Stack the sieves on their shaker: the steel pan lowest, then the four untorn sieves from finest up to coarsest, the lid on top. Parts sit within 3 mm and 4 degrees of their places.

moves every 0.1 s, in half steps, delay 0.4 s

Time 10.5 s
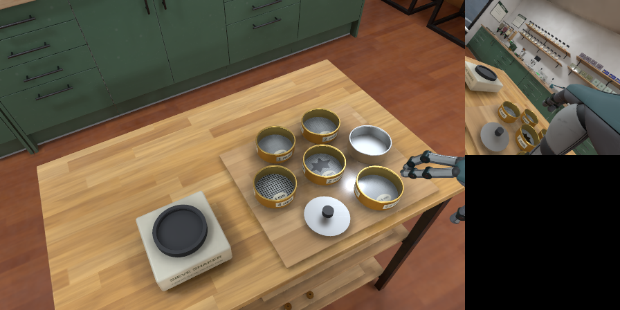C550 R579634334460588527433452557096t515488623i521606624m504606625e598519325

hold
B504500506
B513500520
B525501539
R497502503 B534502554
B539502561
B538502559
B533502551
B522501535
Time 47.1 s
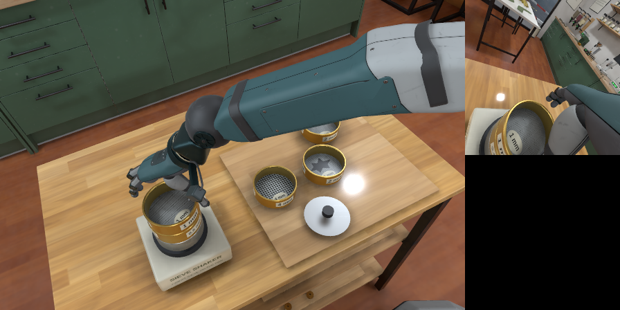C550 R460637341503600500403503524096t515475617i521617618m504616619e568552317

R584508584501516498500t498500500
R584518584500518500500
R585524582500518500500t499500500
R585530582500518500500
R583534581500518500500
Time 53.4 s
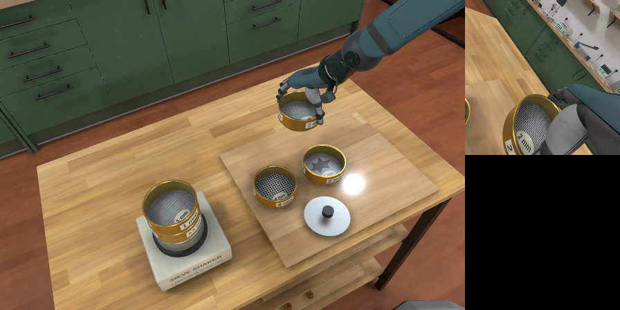C550 R530647406500600500428500569096t515490623i521609621m504606625e596530349

R422464425500482500500
R422466425500482500500
R422470425499484502500
R421472424500484500500t498511502i499486505
R421476424500482500500
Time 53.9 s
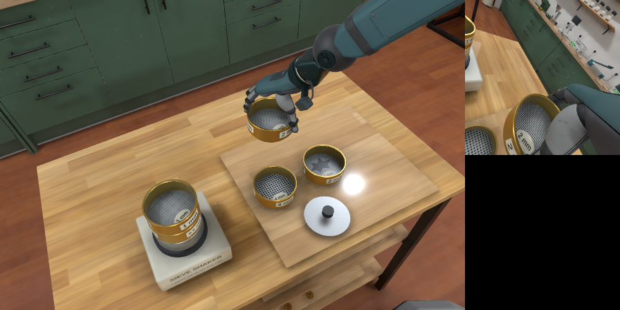C550 R511637388501600500418501557096t515490623i522611621m504607625e591526338

R421478424500482500500
R422482422499484502500
R420486421499484502500
R419490423499484502500
R424492426499486502500
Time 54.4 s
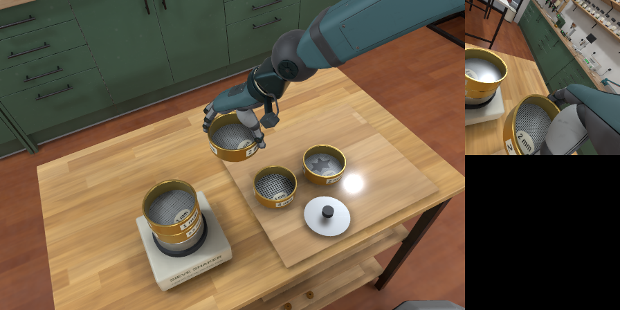C550 R491630369501600500410501543096t515489623i522611621m503607625e584527329

R430496432499488502500
R440500442501488503500
R451504451502490501500t499513502i498487503m502490501
R465504463500494500500
R476504475499496502500
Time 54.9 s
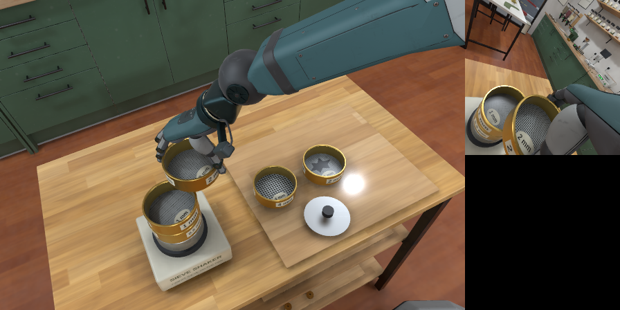C550 R470627350501600500405501531096t515488623i522610622m503606625e576535321

R485502486
Rm501488502
hold
hold
hold
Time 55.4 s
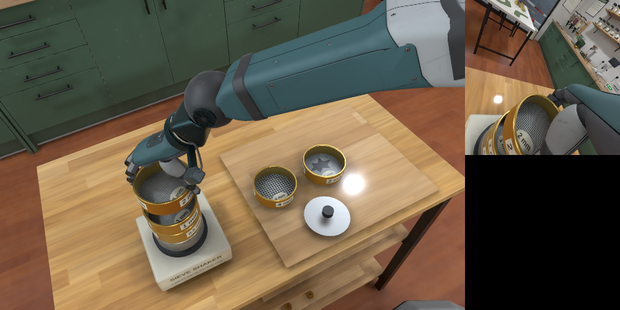C550 R460628340500600500403500525096t515490623i522610621m504607625e570545317

hold
hold
R502498501
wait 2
Rt499510502
hold
R502500501501498498500
R502504501502496497500
R502508501503494495500
R502514501505494496500
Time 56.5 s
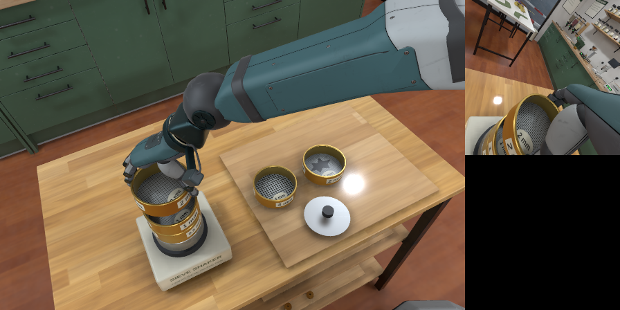C550 R460628340500600500403500525096t515489623i522610621m504607626e570546317

R503518499505492496500
R501520498504492498500
R500520500504494498500
R500520500
R500518500
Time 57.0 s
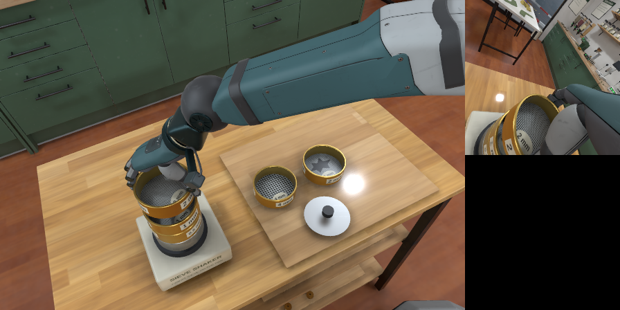C550 R460631340503600503402502520096t515488623i522609621m504606626e569548317

R501514498
R500508500
hold
hold
R498500499
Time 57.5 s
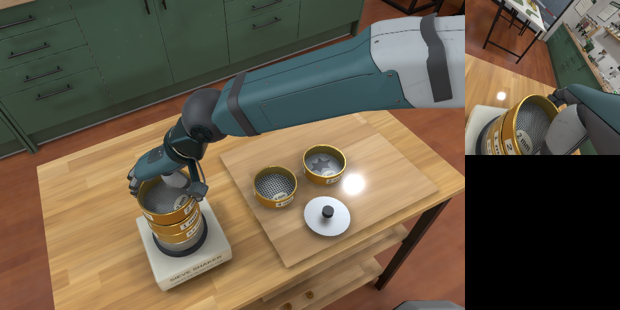C550 R460636340504600505401504517096t515488623i522609621m504606626e568552317

hold
R498498499
hold
hold
R500500500
Rt499509502i499491503m500492501
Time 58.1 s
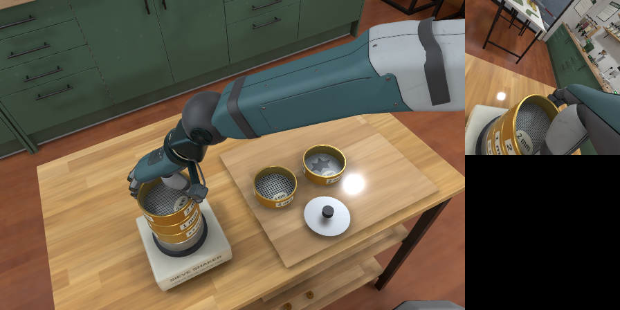C550 R460637340504600505401503517096t515488623i522609621m504606626e567553317

R500502500t500503501i500497501m500497500
Rt500499500i500501500m500501500
Rt500498499i500503498m500503498
R501500498t500497499i500505496m500505497
R501498498t498490494i499511492m500511493
R500494500t500490494i499512492m500507495
R502486501t500495497i500505498
R503476502t501500500i500497503
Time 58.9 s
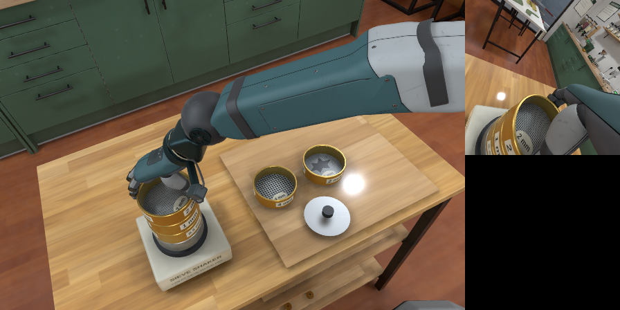C550 R460637340504600505401503517096t515485622i522611621m504608625e567553317

R503458502i500493505
R505442503t500501500
R525428514500504500500t500501500i500498502
R548426529497508501500
R571446544497512501500
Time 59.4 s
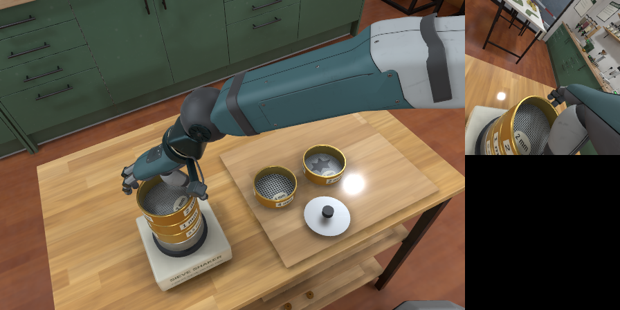C550 R460634340504600505401503517096t515476617i521621615m504616619e568551317

R585478553497514501500
R588514555497516501500
R586538554497516501500
R580556553500514500500
R575566549500514500500
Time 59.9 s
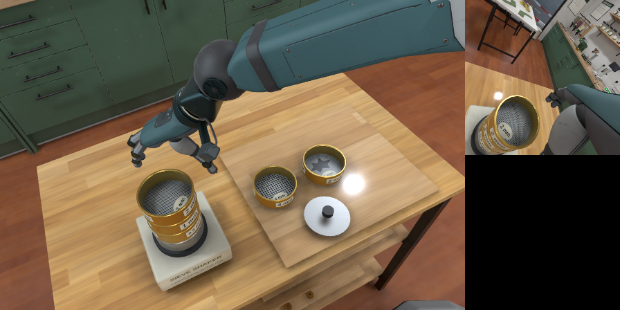C550 R469619346503600504402503522096t515478617i521616618m504616619e575534318

R570574546499514502500
R565580543499514502500
R562584541497512501500
R560588537498512499500
R555590536499512502500
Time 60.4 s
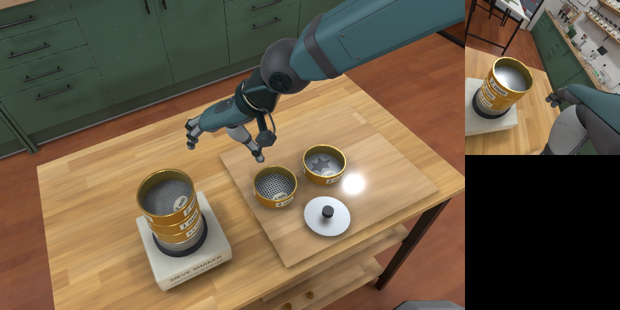C550 R490628359502600502406501535096t515478617i521616618m504616619e584525323

R552590534501512503500
R545582530499510502500
R537570524499510502500
R527550518
R519534510500504500500
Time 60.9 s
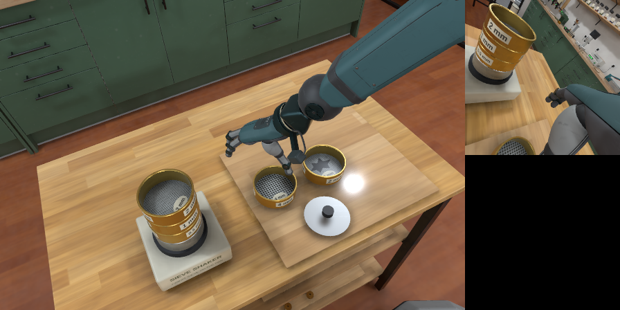C550 R505650368501600500411501546096t515478617i521616618m504616619e583531331

R510518507
hold
hold
hold
R503518499
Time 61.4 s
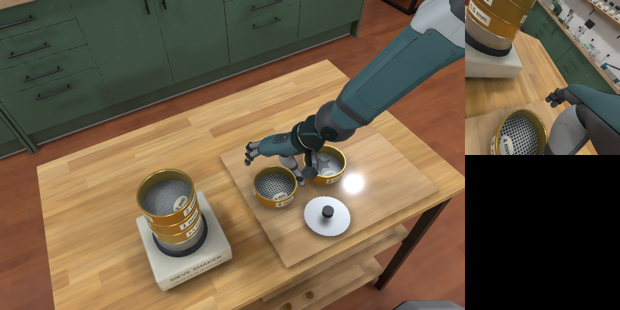C550 R514666373500600500414500552096t515478617i521616618m504616619e581540337

R503538499
R501552498
R498552499
R500544500
R500530500
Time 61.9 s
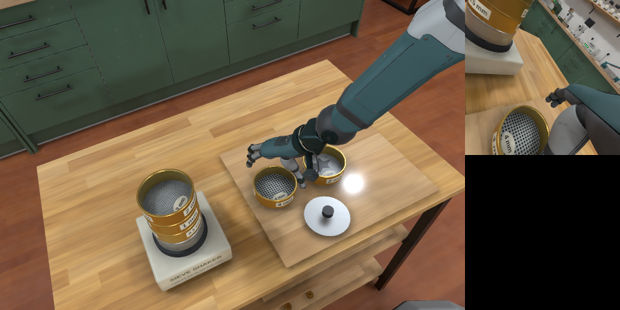C550 R514670374500600500415500552096t515478617i521616618m504616619e580541338

R503516499
hold
hold
hold
Rt500504502i500495503m500496503
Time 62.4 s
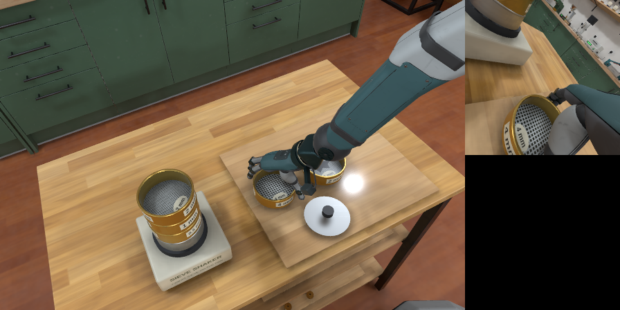C550 R514681374500600500415501552096t515478617i521616618m504616619e578551340

hold
Rt500504502i500494503m500496503
R500500500i500500499m500495503
Ri500501499m500495503
Rt500498499m500495502
Rt500496498i500502499m500494501
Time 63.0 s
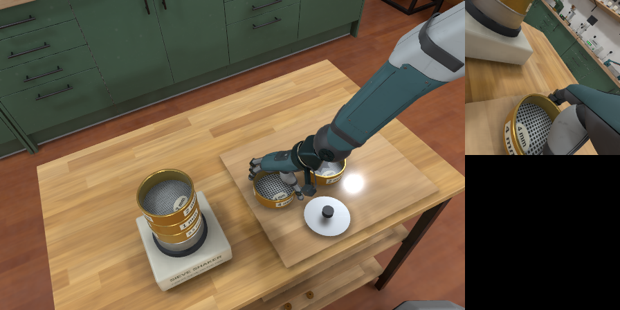C550 R514681374500600500415500552096t515481619i521613620m504613622e577551340

Rm500495500
Rt500501501m500501500
Rt500507503i500497502m500500501
Rt500514504i500492503m500497501
Rt500520505i500487504m500492501
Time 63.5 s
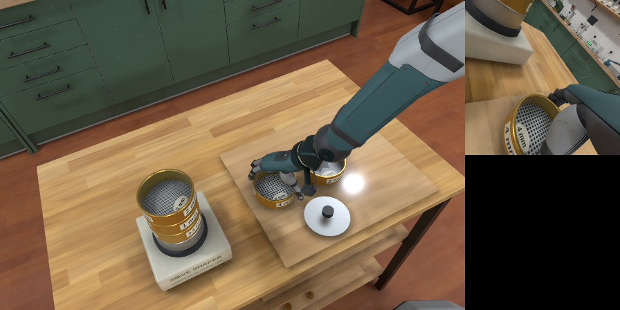C550 R514681374500600500415500552096t515480618i521614619m504606625e577551340

Rt500517504i500489504m500492501
Rm500492501
R500498500i499493502
R503494499
R503482499
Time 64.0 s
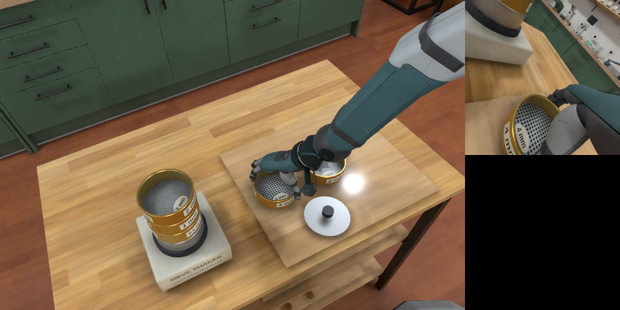C550 R514681374500600500415500552096t515488622i521607622m504605625e577551340

R500466500
R497444498
R490424493500498500500
R482408488500496500500
R474398485500494500500
R469394482500494500500
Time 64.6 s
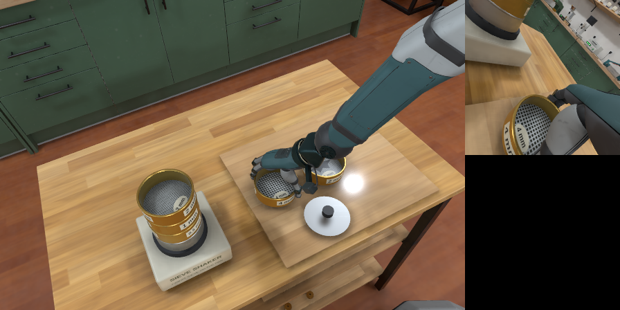C550 R515677373500600500415500552096t515488622i521607622m503605626e578548339

R464394479500494500500
R458396473500492500500
R450400470500492500500
R444404465500490500500
R439412462498490499500
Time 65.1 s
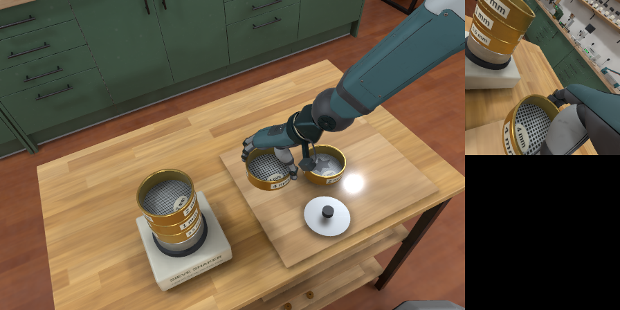C550 R509654371500600500413500549096t515489622i521607622m503605626e583532333

R430420457500488500500
R424430452500488500500
R415444447500486500500
R410460443500486500500
R410480443500488500500
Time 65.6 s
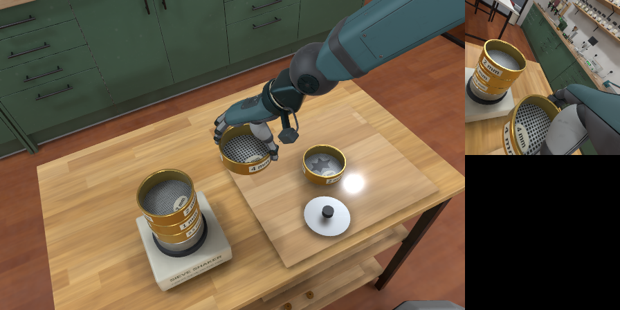C550 R496629363500600500409500542096t515489622i521607622m503605626e587522325

R415494447499488502500
R428504453501490503500t499513502m501491501
R441510462501492503500
R457512471
R470510480499496502500
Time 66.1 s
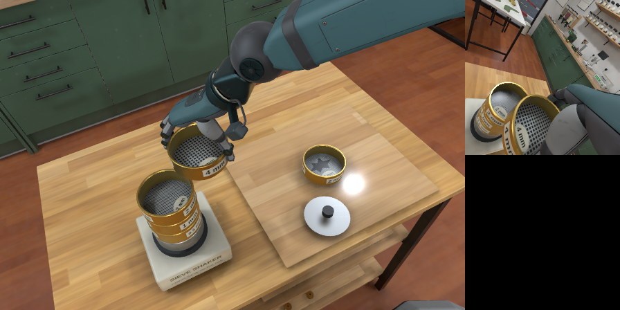C550 R475616350501600500405501531096t515489622i521607622m503605626e580528319

R483504489
hold
hold
hold
R500510500
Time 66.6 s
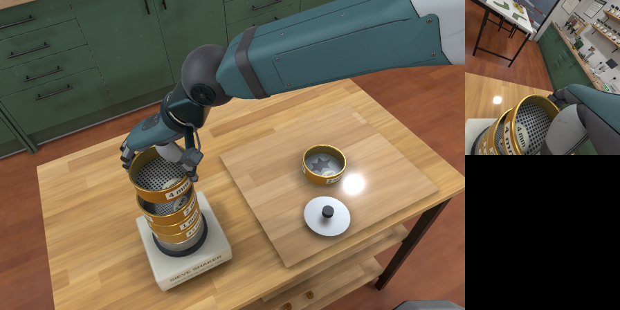C550 R461619341500600500403501525096t515489622i521608621m504605626e572541316

R501520503500500500500
R501528503
R501526503
R500526500
R501522498
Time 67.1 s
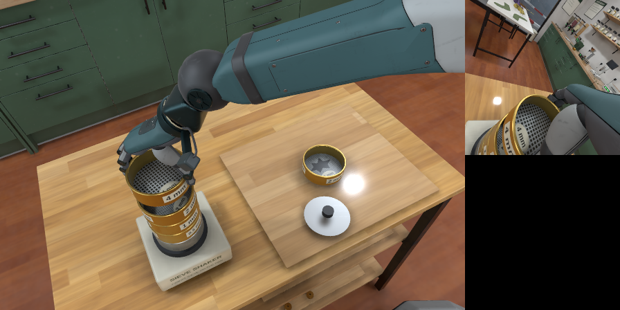C550 R460621340500600500403500524096t515489622i521608622m504605626e571542316

R500516500t498512502i500493502
R502510501
hold
hold
hold
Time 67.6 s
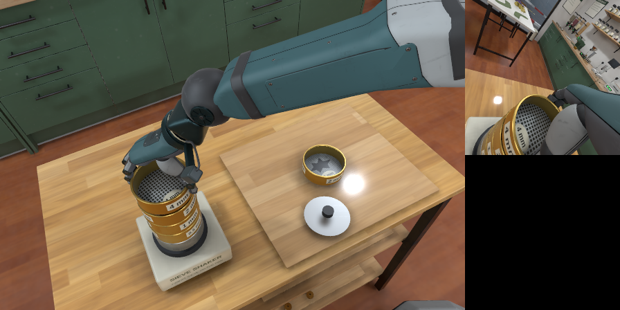C550 R460627340500600500403500524096t515489622i521608622m504605626e570545317

R500500500t499506501i500497501m500495500
R500502500t501500500i500500501m500500501
Rt500498499i500502499m500502499
R500498500t500496498i500503497m500504498
Rt498496498i500503497m500504497
R502494501t500497499m500504498
R503486499t501496499i500502500m500507496
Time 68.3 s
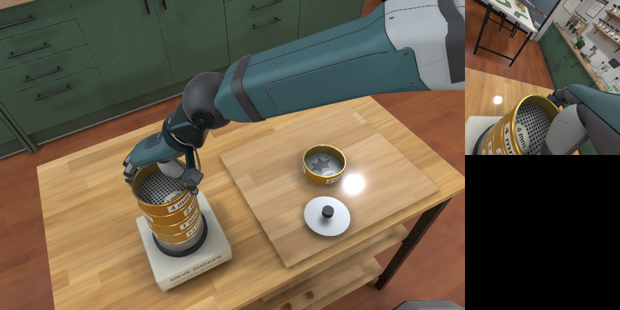C550 R460628340500600500403500524096t514489622i522609621m504606626e569546317

R503472499t501495499
R503460499t501495498i499502500
R502452501m500502499
R502458501
R500468500i500501500
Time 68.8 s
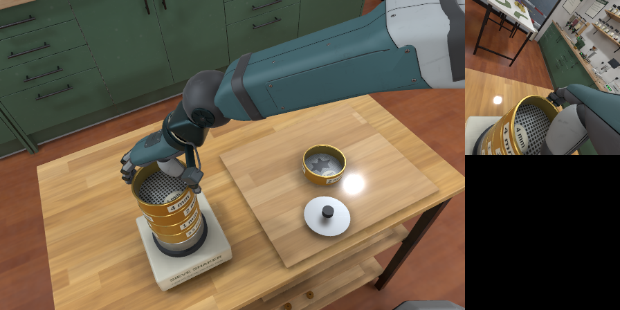C550 R460627340500600500403500524096t514483619i522613618m504612622e570545317

R500484500
R500494500
hold
hold
R518496502t500509506i500487507m500488506
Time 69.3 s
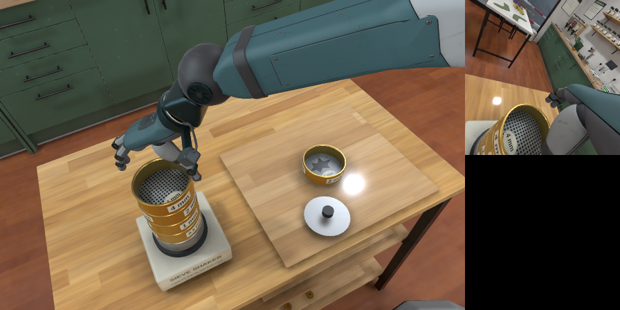C550 R460617340500600500403500524096t515478618i521615618m504616620e572541316

R537492505500502500500t500511506
R559486508500504500500t500511505i500486505m500488504
R574484511500504500500t500513503i500488502m500489501
R593484515500506500500t500511501i500487500m500488500
R606488517498508499500t500508500i500489500m500488500
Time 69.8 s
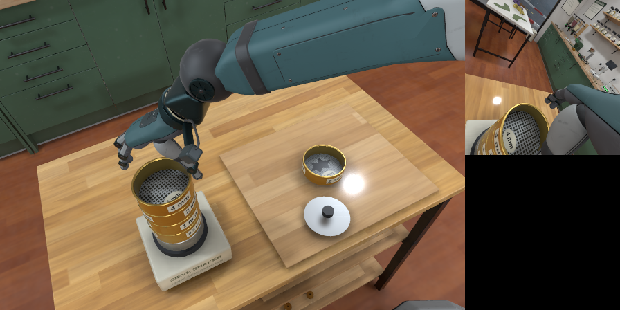C550 R462616341500600500403500525096t515482621i521610622m504610623e572539316

R612504519499508497500t500511500i500489500m500488500
R611524518499508497500t500512500i500488500m500488500
R603548518499508497500t500512500i500490500m500488500
R596564518499508497500t500510500i500495500m500495500
R590574516500508500500t500503500i500498500m500496500
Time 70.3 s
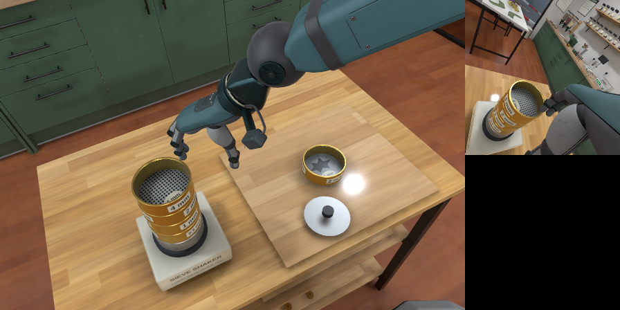C550 R485613344499600500405499530076t515499624i521589626m504591625e585519316

R584580514500508500500t500503500
R579584514499508497500t500501500i500498500m500499500
R577588514499508497500t500506499i500495499m500498499
R575588513500508500500t500502500i500498500m500499500
R575590513500510500500i500502500
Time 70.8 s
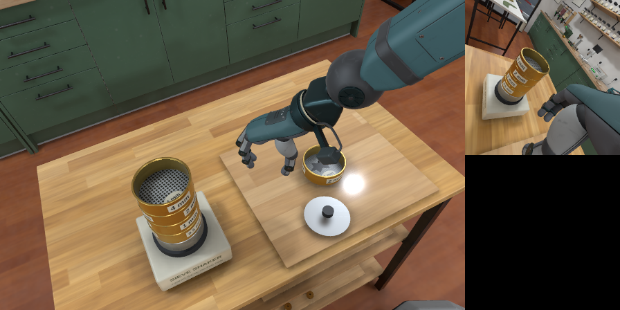C550 R510627348499600500407499537050t515513625i521578626m504579625e595511318

R573592512500510500500
R571592513500510500500
R562582512500508500500
R553568511501506498500
R538550508500504500500
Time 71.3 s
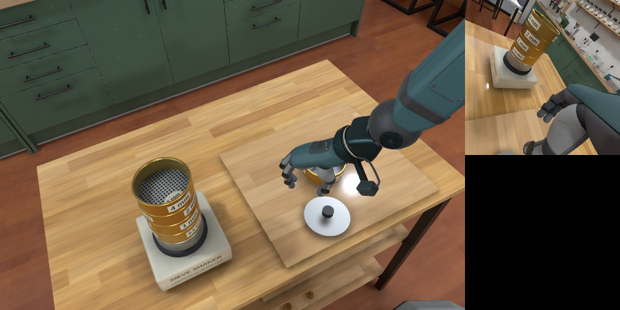C550 R529650351500600500410500544045t515516624i521576625m504577625e591517324

R526534505500504500500
R512518503
R506506502
hold
hold
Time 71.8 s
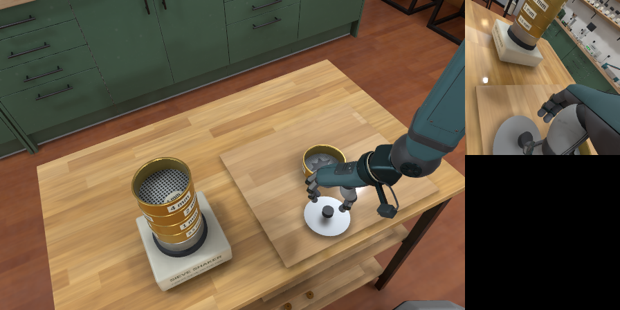C550 R542668353500600500413500550046t515516624i521578625m504577625e585529333

R501512503
R501528503
R501538503
R501538503
R502532501
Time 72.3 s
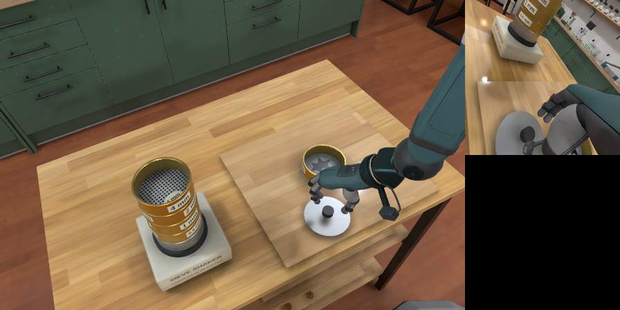C550 R544670353500600500414500550046t515516624i521578625m504577625e585530334

R502522501
R500510500
R500504500
hold
hold
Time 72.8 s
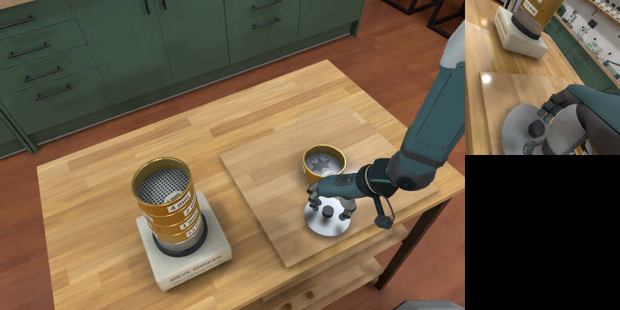C550 R544678354500600500414500550046t515516624i521578625m504577625e581538336

Rt500505500i500495500m500495500
hold
Rt500505500i500495500m500495500
Rt500504500i500495500m500495500
Rt500504500i500495500m500495500
Rt500504500i500495500m500495500
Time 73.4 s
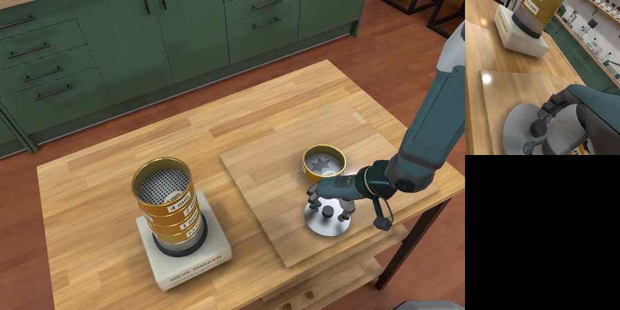C550 R544679354500600500414500550041t515519625i521575625m504574625e581539336

Rt500505500i500495500m500495500
Rt500505500i500495500m500495500
Rt500505500i501500500m500495500
Rt500505500i500501500m500495500
Rt500504499i500496499m500499499
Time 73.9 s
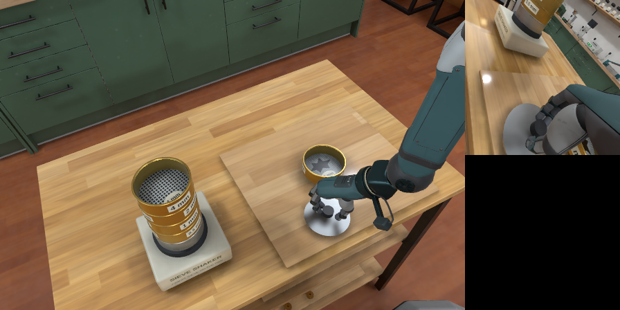C550 R544679354500600500414500550027t516525625i521568625m504567625e581539336

Rt500511497i499491498m500496498
hold
R503496499t501512496i500492498m500495498
R503488499t501513496
R500474500
R496458499
R487438498t501512497
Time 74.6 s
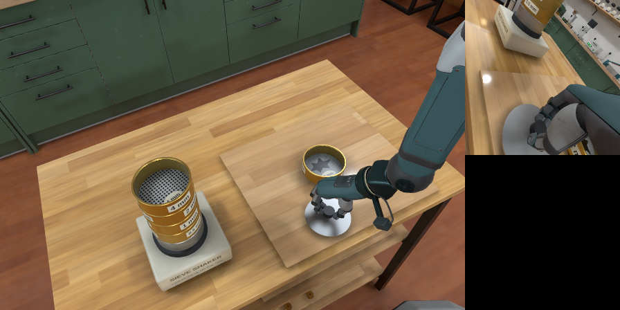C550 R544679354500600500414500550019t515529625i521564625m504563625e581539336

R476422496500496500500t501514496i499491497m501494498
R463410495500494500500t501516495i499489497m501493497
R455404492500494500500t501518494i499488496
R449400490500494500500
R446402491498492499500
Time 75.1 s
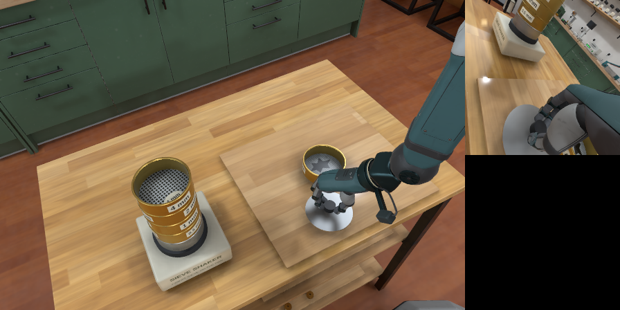C550 R543671353500600500413500550019t516530624i522564625m504563625e584532334

R442406490500492500500
R437410490500492500500
R431412488500492500500
R429414487500492500500
R425418487500492500500
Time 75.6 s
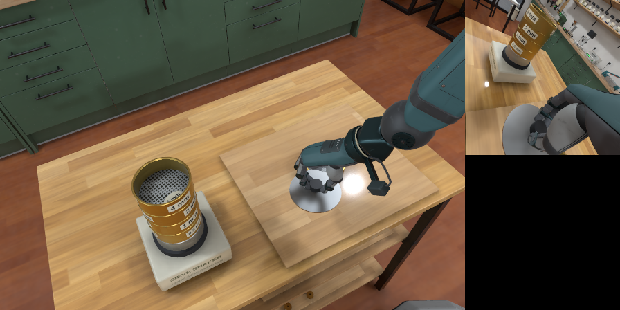C550 R531647351500600500411500545018t515530624i521563625m504563625e593515324

R421424486500492500500
R414430485500492500500
R410436484499492502500
R406446483499492502500
R401454483500492500500
